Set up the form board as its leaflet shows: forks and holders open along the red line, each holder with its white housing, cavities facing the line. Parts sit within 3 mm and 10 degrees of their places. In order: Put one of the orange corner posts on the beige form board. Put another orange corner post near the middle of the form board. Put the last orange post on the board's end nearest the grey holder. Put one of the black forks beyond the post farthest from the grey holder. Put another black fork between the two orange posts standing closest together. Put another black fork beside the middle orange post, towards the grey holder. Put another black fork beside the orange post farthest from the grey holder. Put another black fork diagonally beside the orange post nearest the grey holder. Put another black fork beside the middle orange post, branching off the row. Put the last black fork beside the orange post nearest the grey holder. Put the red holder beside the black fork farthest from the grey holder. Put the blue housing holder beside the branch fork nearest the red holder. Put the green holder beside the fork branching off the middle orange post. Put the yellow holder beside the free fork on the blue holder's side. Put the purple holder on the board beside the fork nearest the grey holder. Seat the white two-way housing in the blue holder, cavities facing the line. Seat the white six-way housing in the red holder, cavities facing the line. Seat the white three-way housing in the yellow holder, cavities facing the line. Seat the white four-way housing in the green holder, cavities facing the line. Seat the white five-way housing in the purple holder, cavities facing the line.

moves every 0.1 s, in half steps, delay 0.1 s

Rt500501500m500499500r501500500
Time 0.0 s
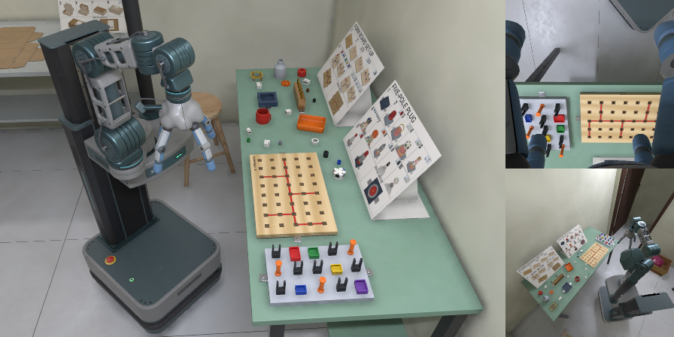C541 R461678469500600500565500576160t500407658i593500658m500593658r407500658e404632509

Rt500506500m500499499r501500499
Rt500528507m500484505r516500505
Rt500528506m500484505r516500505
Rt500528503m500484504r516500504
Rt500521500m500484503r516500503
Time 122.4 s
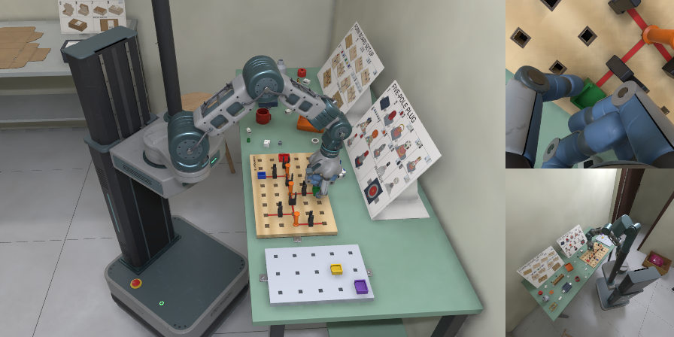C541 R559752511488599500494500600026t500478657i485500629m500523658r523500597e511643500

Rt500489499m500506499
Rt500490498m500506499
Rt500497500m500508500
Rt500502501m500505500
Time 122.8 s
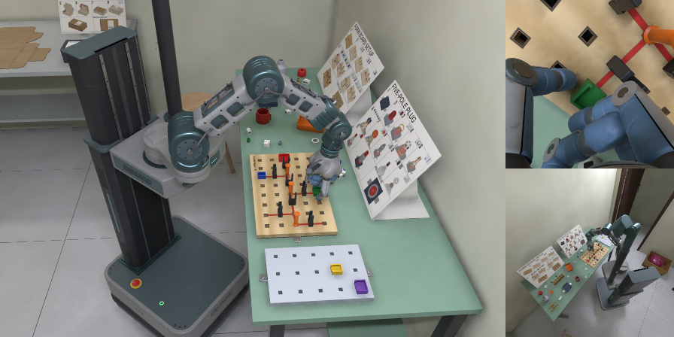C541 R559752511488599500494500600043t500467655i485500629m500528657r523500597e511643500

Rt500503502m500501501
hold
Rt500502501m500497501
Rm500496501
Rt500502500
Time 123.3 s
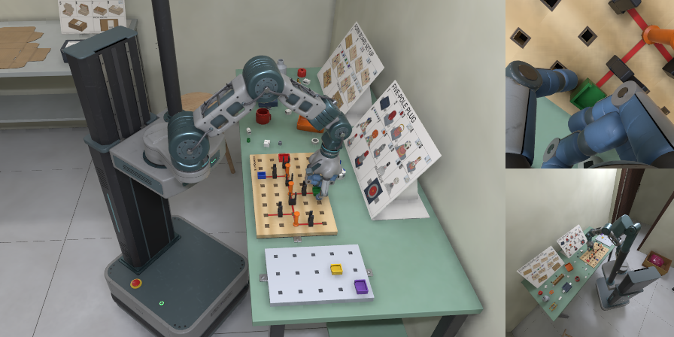C541 R559752511488599500494500600042t500470658i485500629m500531658r523500597e511643500

Rm500497500
Rt500500499m500498499
Rt500499500m500500499
R499488496m500502498
R501466490t500499500m500504498
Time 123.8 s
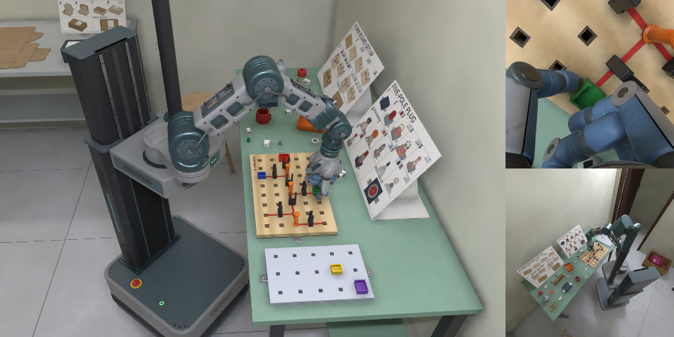C541 R559752511488599500494500600038t500471657i485500629m500528658r523500597e511643500

R504452463m500503500
R505454426m500501501
R507468395
R509482379
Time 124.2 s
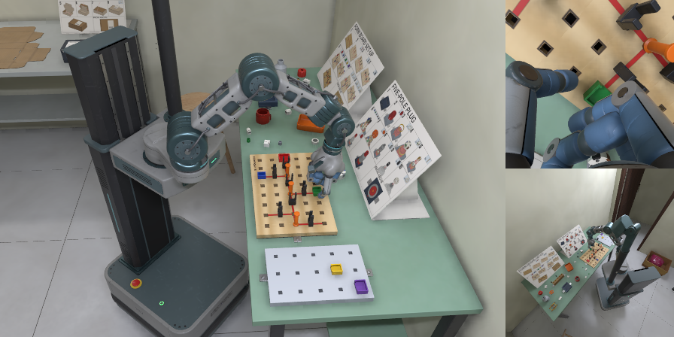C541 R560744503489599499494500600042t500470657i485500629m500531657r523500597e507639495

R510490373
R511496371500498500500
R509500370
R509502370e505532441
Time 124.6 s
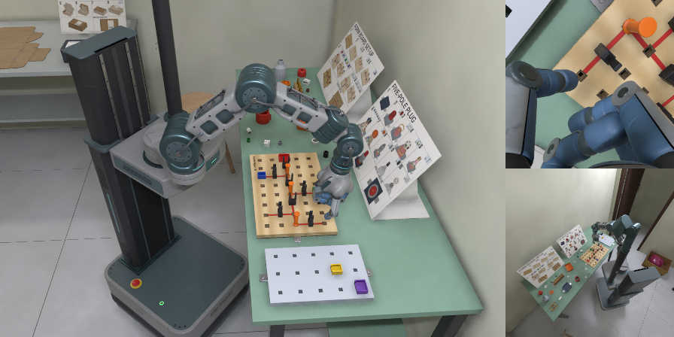C541 R562741476488599500493499600042t500470657i485500629m500531657r523500597e507641483

R511504371e509538442
R510510373e514544444
R509520385
R507530403
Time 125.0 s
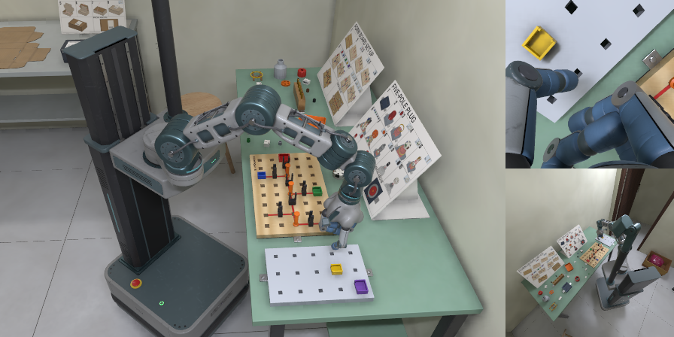C541 R564742448488599500493499600042t500470657i485500629m500531657r523500597e509649470

R507538433
R505542466
R504534489
R503516499
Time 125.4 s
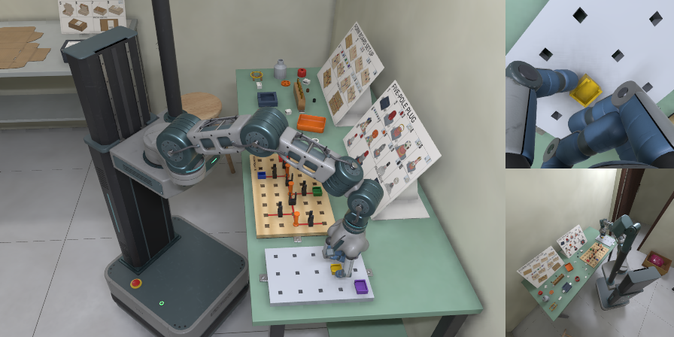C541 R565750433488599500493499600042t500470657i485500629m500531657r523500597e512659463

hold
hold
R500500500
Rt500508500m500494501
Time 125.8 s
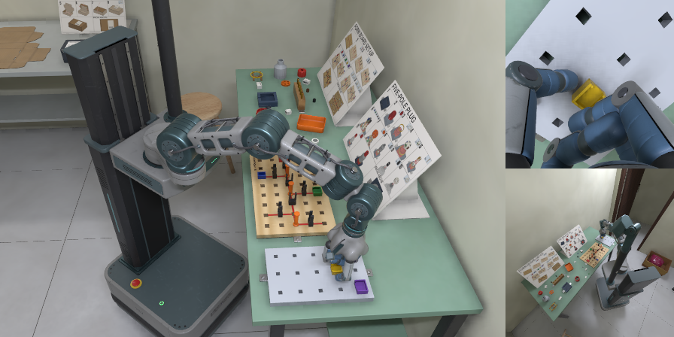C541 R565752433488599499493500600042t500470657i485500629m500531657r523500597e513660463

hold
Rm500493500
Rm500493499
hold
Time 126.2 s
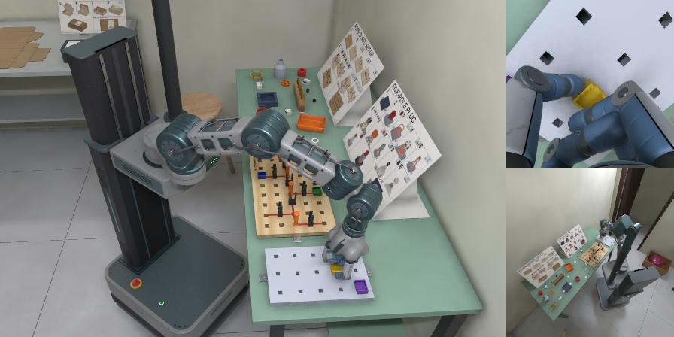C541 R565752433488599499493500600028t500478657i485500629m500524658r523500597e513660463

hold
Rm500498500
Rm500497500
Rt500501501m500496500
Rm500495500
Rm500496499
Rt500502499m500496497
Rt500502498m500498498
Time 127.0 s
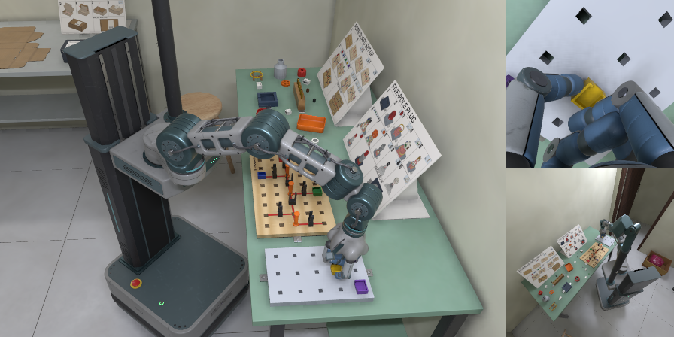C541 R565752433488599499493500600023t500477659i485500629m500520659r523500597e513660463

Rt500502497m500500498
R499486502
R497462503
R488446511500518500500t500499501m500499500
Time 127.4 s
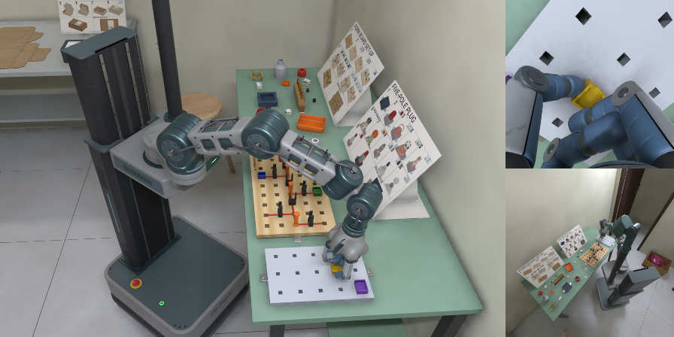C541 R565751433488599499493500600024t500478656i485500629m500521657r523500597e513659463

R472444527500550500500t500499503m500497501
R459454541500576500500t500499504m500496501
R451468547502592501500
R450480551502598501500t500502500m500496499
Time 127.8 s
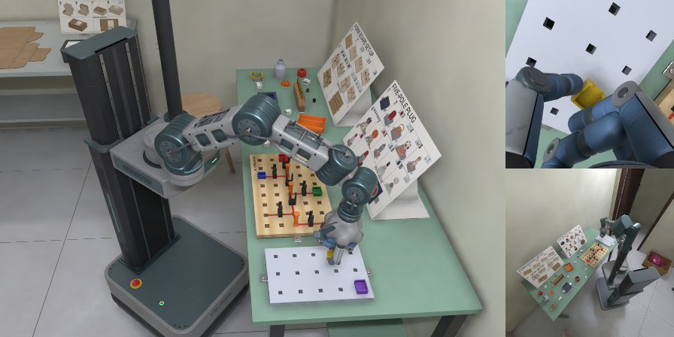C541 R560740438489599502524500597024t500476659i485500629m500520658r523500597e506648465

R447488552502598501500t500504497m500498498
R446492556502598501500t500503495m500500498
R444496555502598501500t500501496m500503499
R444498555502598501500t500501495m500502498e444458517
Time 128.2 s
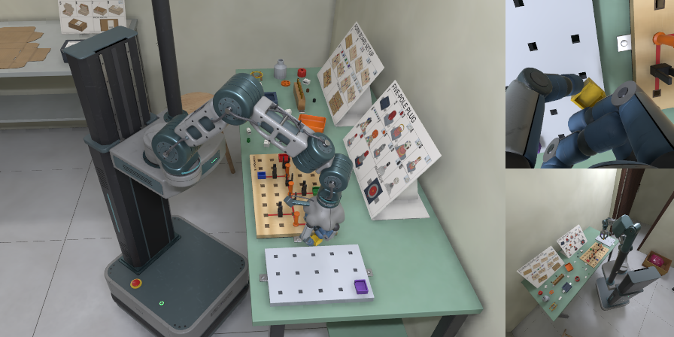C541 R549737449494599509582500557023t500478658i485500629m500520658r523500597e495636468

R444500555502598501500t500501497
R444500555502598501500
R446500556502598501500
R448502556502598501500t500503504m500494501
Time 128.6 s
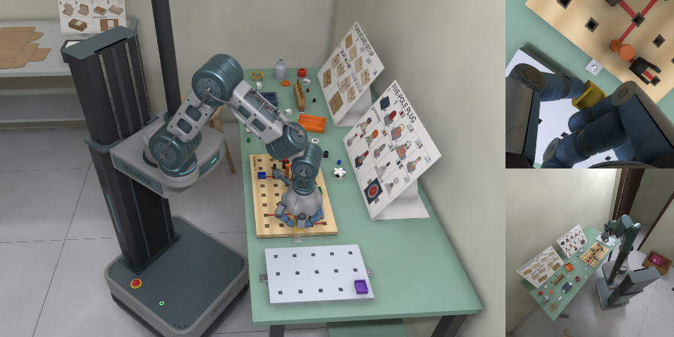C541 R537737461502599511599499488025t500479654i485500629m500523656r523500597e483627473

R446504554502598501500t500508502
R446506554500598500500t500509502
R446510556500598500500t500505502m500493499e449482534
R448516555500594500500t500501501m500489496e456492519
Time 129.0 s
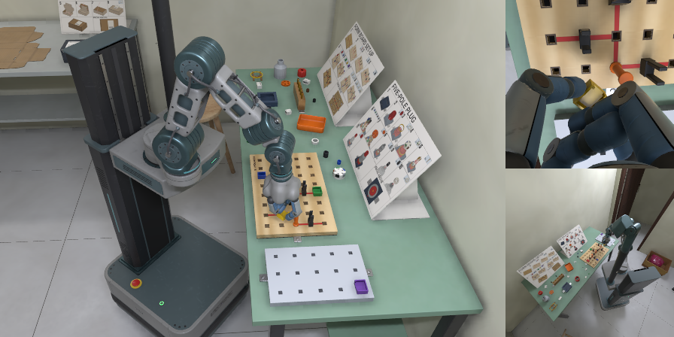C541 R526738473509599507567499426022t500482658i485500629m500523659r523500597e473620481

R450526549502588501500t500496499m500487494e471498511
R462534538502568501500t500491498m500490495e494504506
R480540523500534500500t500491497m500493496e516510501
R491532510500510500500
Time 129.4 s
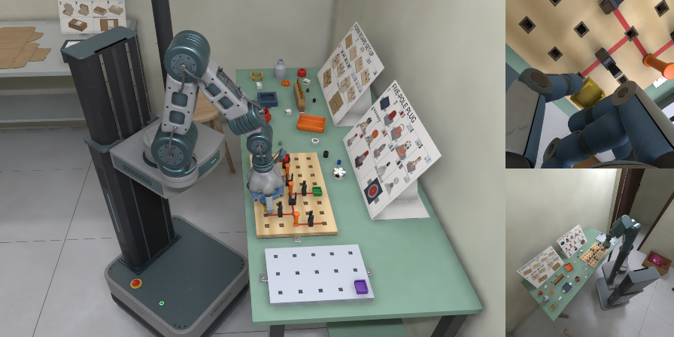C541 R517743483512599501511499401023t500475659i485500629m500517657r523500597e467620484

R497516501t500508499m500507502
Rt500513499m500511503
Rt500512500
Rt500512498m500507501
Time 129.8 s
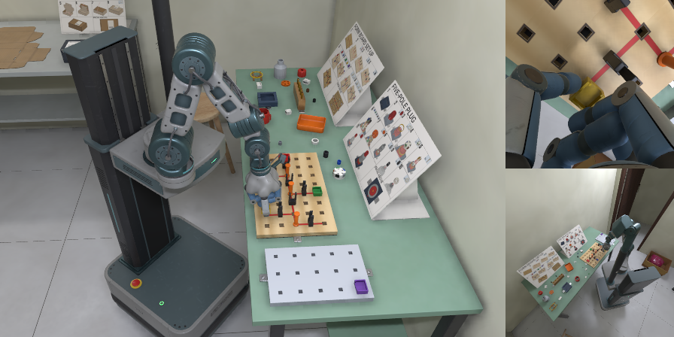C541 R515747485512599500507499400024t500477658i485500629m500520658r523500597e470621484

R500500500t500507498m500501500
Rt500501499m500494499
R501500503t500492500m500490498
R501504503t500489500
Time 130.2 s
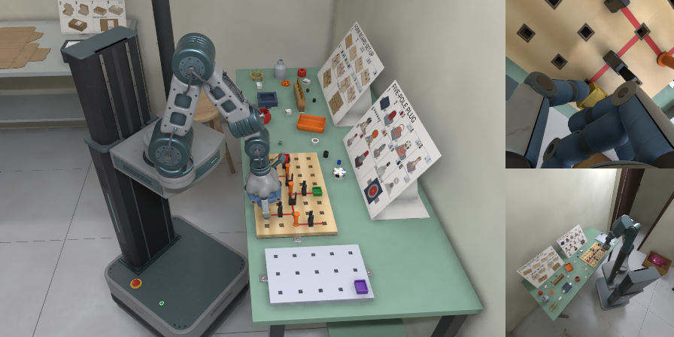C541 R515747484512599500507500400023t500485657i485500629m500527659r523500597e470621484

R501508503e499508496
R500510500t500500501m500496499
R496508499m500497499
hold
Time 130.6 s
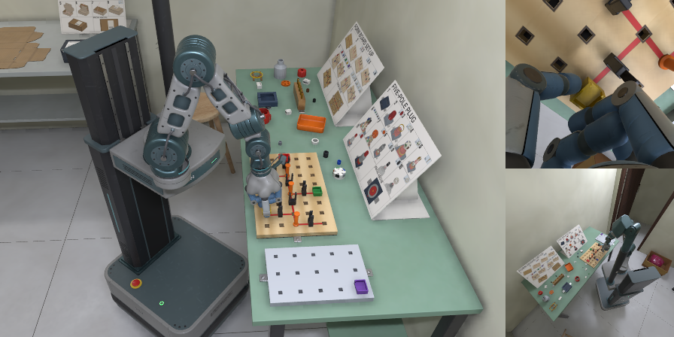C541 R515749485511599500507499400025t500475657i485500629m500519658r523500597e471622484

R502502501t500504499
Rt500505498
Rt500506498
hold
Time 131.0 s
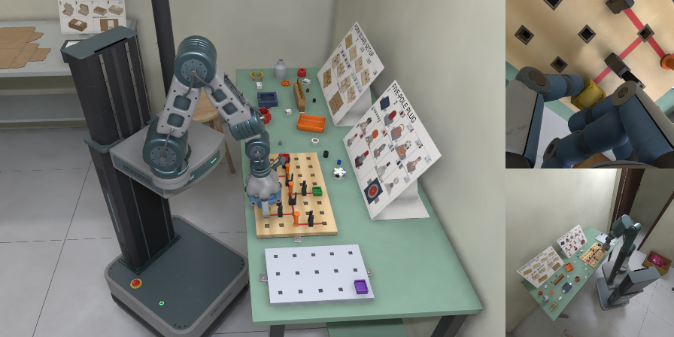C541 R516749485512599500507500400022t500478658i485500629m500519658r523500597e471623484

R500496500t500504498
R500490500t500502498
R498488499
hold
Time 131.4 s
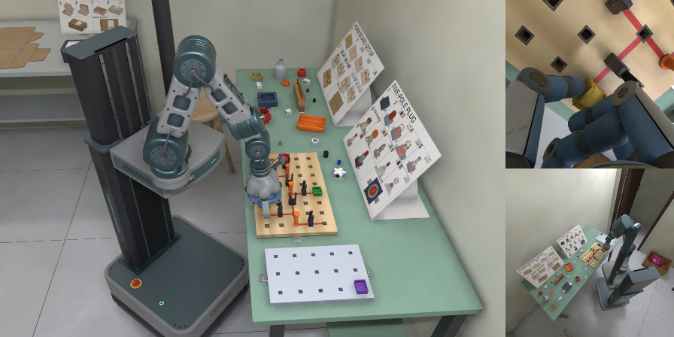C541 R516748485512599500507500400023t500479657i485500629m500521658r523500597e470622484

R500498500
hold
hold
R499504502487498506500e508504515
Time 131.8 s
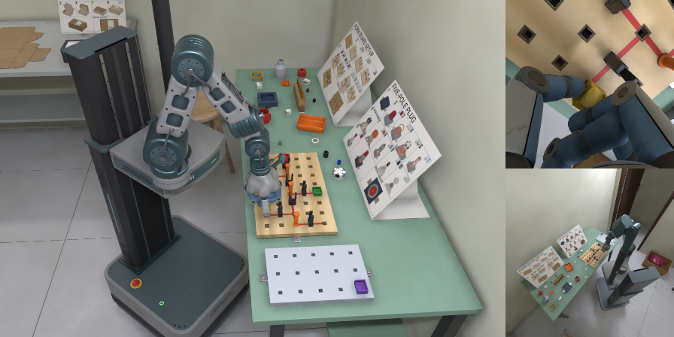C541 R516748485512599500507500400023t500479657i485500629m500521658r523500597e469622484

R501506504475498511500
R502504507480498508500
R501500503
hold
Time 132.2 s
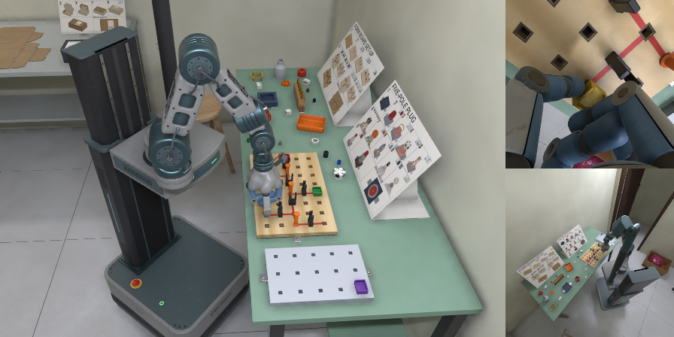C541 R516748485507599489509489401023t500479657i485500629m500521658r523500597e472623488

hold
hold
R500502500e495508496
R498504499500502500500
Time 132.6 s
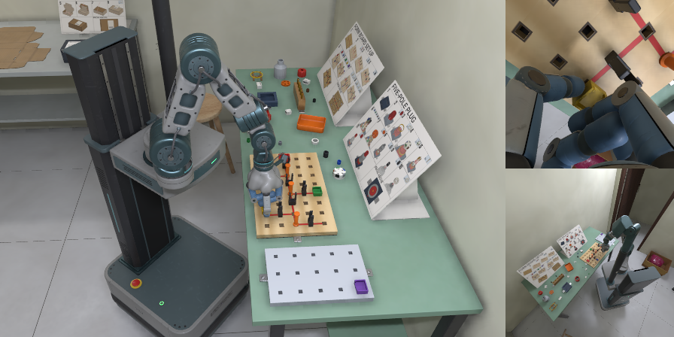C541 R516748485506599489509488401023t500479657i485500629m500521658r523500597e473623488

R496506499
R502506501
R502506501
R498506499
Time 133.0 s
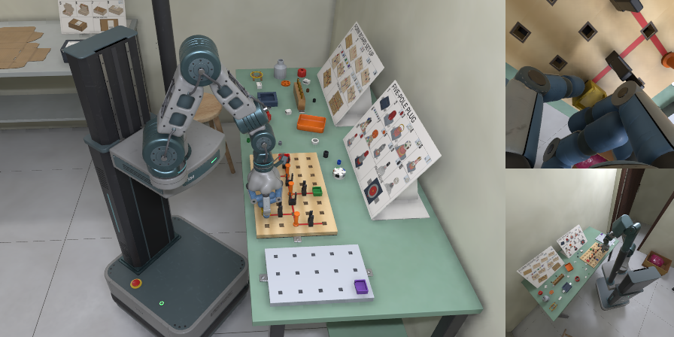C541 R515750485506599489508488401023t500479657i485500629m500521658r523500597e473624488

R500504500
hold
hold
hold
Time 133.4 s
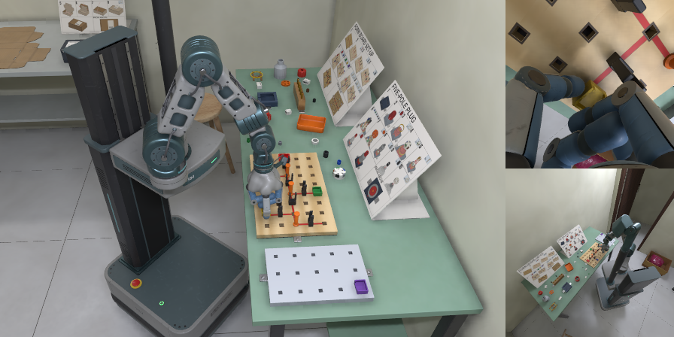C541 R515750485506599489508488401023t500479657i485500629m500521658r523500597e473624488

R500502500
R500504500
R500506500
R502506501
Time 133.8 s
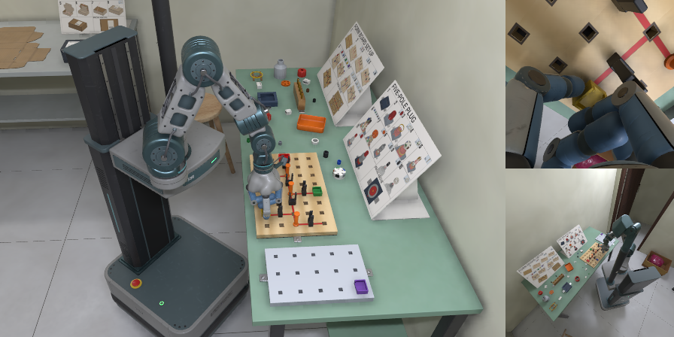C541 R515751485506599489508488401023t500479657i485500629m500521658r523500597e474625488

hold
hold
hold
Rt500489499m500506499
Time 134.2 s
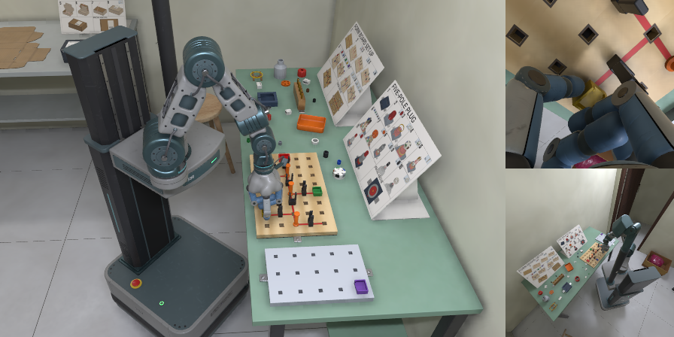C541 R516752485506599489508488401023t500479657i485500629m500521658r523500597e475625488

Rt500490498
Rt500489498m500506499
Rt500498501m500505500
Rt500502502
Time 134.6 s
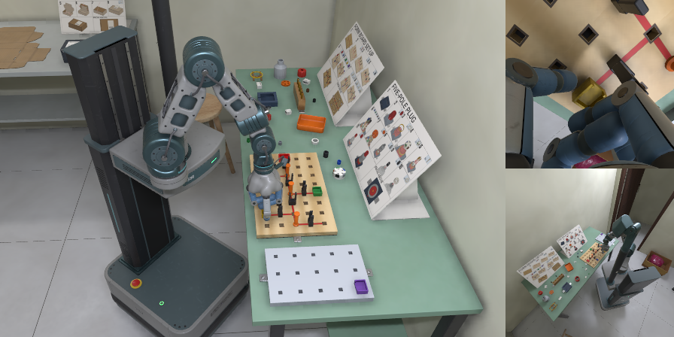C541 R516752485506599489508488401040t500468655i485500629m500526657r523500597e475625488

Rt500504502m500501500
hold
Rt500501501
hold
hold
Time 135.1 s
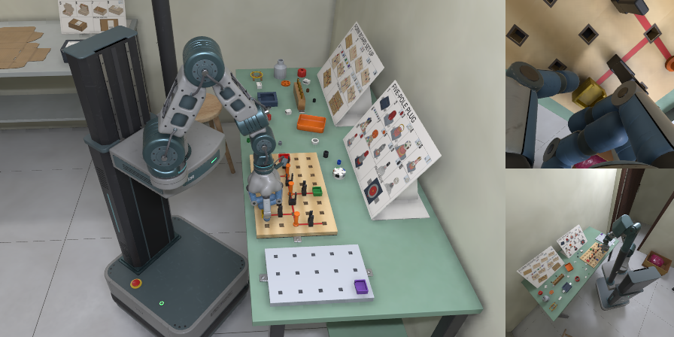C541 R516751485506599489508488401038t500472657i485500629m500528657r523500597e475625488

hold
R500482500
R500460500
R500438500
R500428500
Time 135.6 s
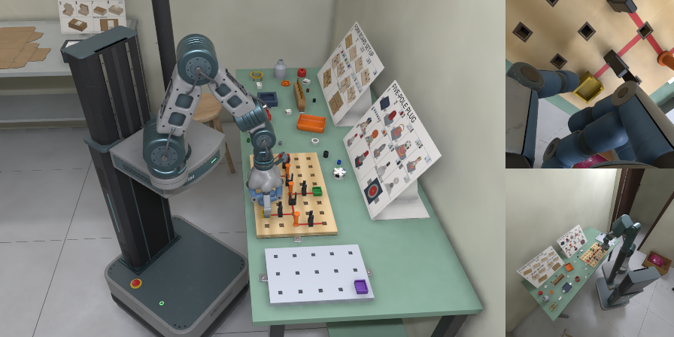C541 R516746485507599489508488401038t500471658i485500629m500528657r523500597e471623488

R500430500
R499440502
R500464500
hold
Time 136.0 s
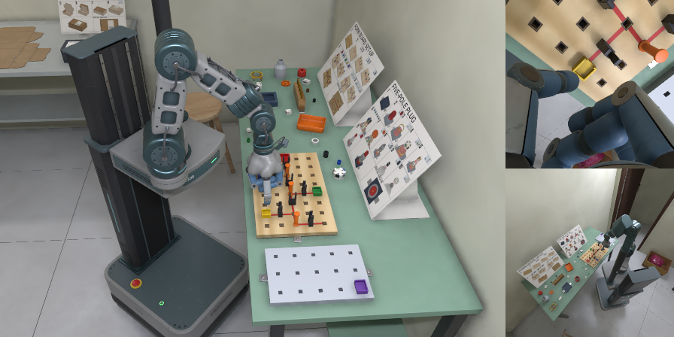C541 R516732485507599489508488401038t500471658i485500629m500528657r523500597e459619486

hold
hold
hold
B505500500
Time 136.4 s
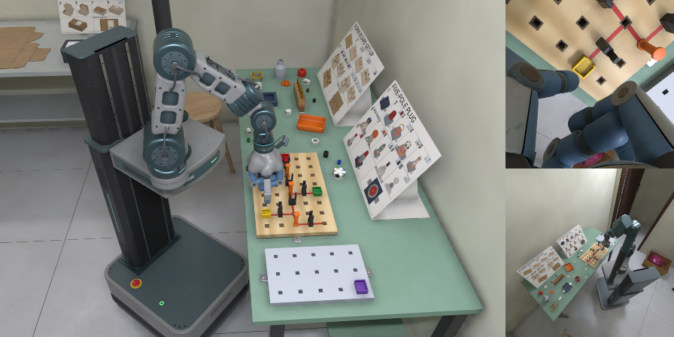C541 R515732485506599489508488401038t500471658i485500629m500528657r523500597e458619485

B517500501
B530500503
B537500504
B533500503
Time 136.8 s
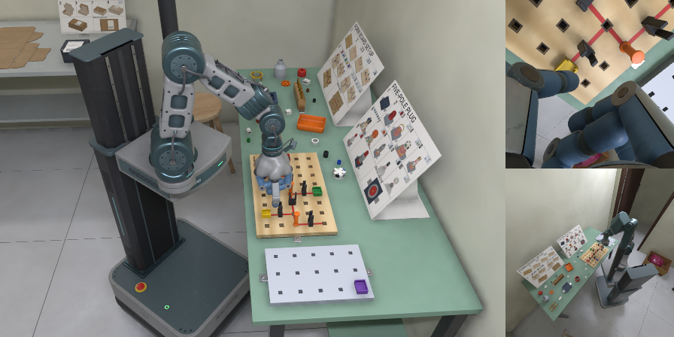C541 R523732480507599489508488401038t500471658i485500629m500528657r523500597e464619481

B519500502
hold
hold
hold
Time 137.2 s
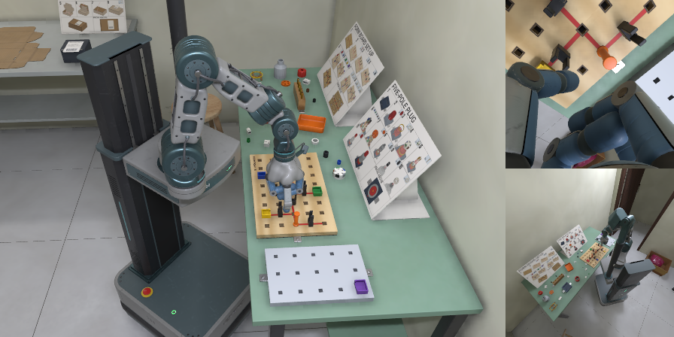C541 R529732477506599489509488401038t500471658i485500629m500528657r523500597e472619476

hold
hold
R501498498
R514490484
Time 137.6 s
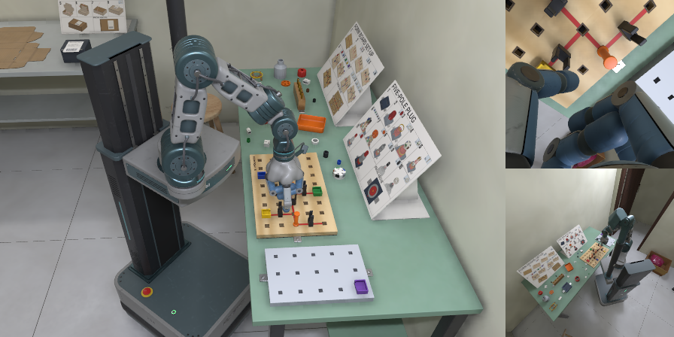C541 R529732476506599489509488401038t500471658i485500629m500528657r523500597e472619476

R531482464501500503500
R553482442503500505500
R570488422504502508500
R579494412506502508500
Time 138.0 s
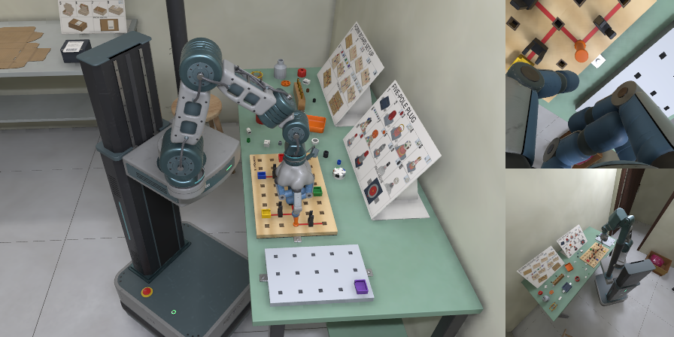C541 R537728467504599490509490401038t500471658i485500629m500528657r523500597e475620475

R583498409504502508500
R581500407504502508500
R583500409504500508500
R583502407504500508500
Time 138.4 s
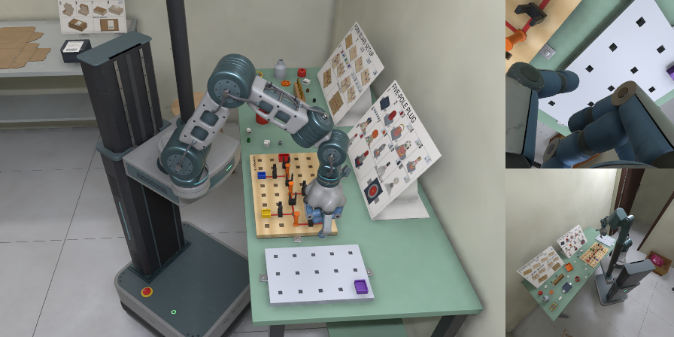C541 R554728448497600495508495400038t500471658i485500629m500528657r523500597e493626468

R583506407504502508500
R583514409502502507500
R579524414502500507500
R565542431502500507500
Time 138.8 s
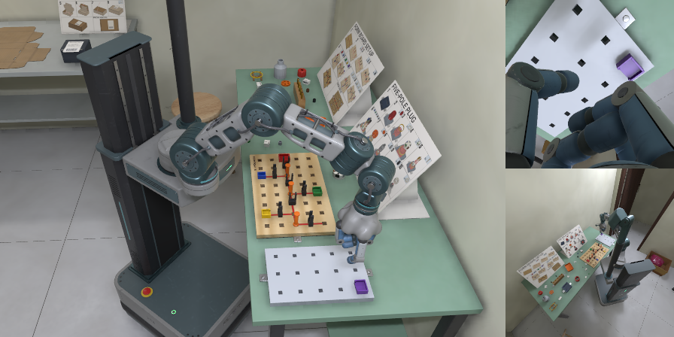C541 R571730428490600498508499400038t500471658i485500629m500528657r523500597e513639459

R548556451
R525558475
R509550492
R502530501
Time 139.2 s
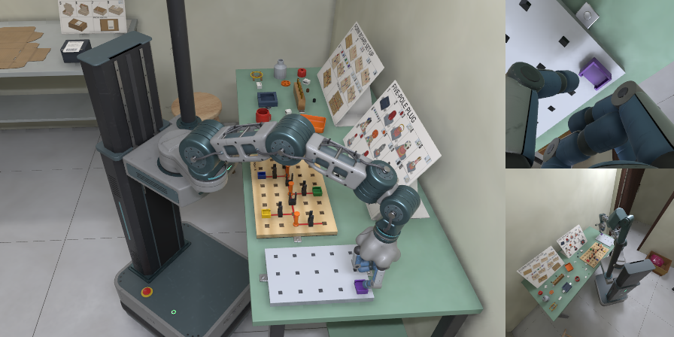C541 R579741419487599500508501400038t500471658i485500629m500528657r523500597e527656454

hold
R500500500500500500500
hold
hold
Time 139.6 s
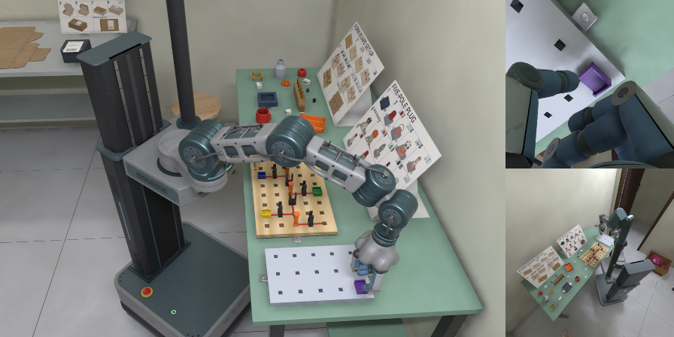C541 R579743419488599499508500400038t500471658i485500629m500528657r523500597e528658454

hold
Rt500496500m500504500
hold
hold
hold
